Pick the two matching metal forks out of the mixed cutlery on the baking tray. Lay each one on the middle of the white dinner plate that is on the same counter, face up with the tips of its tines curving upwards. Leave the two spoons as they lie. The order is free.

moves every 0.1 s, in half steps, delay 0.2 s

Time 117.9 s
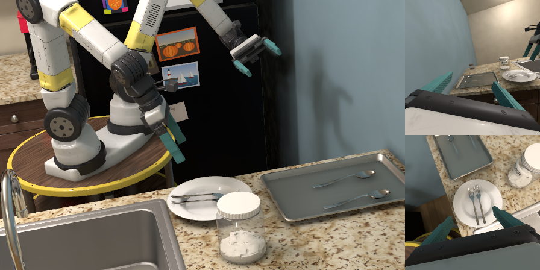C525 R469702664540592500500500400110e378601713 L535682776535507406414543471110e458610822

R498498502
done
